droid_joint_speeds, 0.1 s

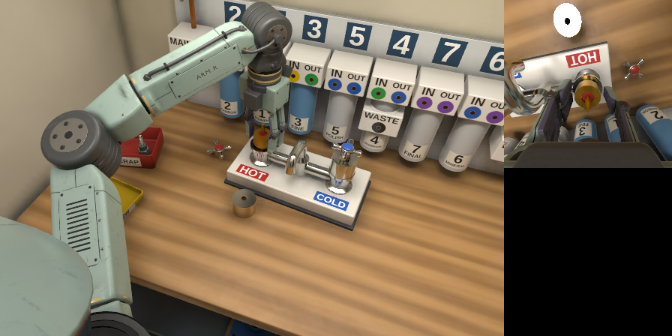R joints -43 105 76 81 -104 -106 155, 780 1 108, 0 0 -100, 30 95 0, 54. Torso joints 585. Camera 154 -195 689, 65 23 -72, 34 -94 1

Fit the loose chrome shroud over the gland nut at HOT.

[0.06, 0.10, -0.10, -0.17, -0.05, -0.15, 0.05, 0.55, -0.001]
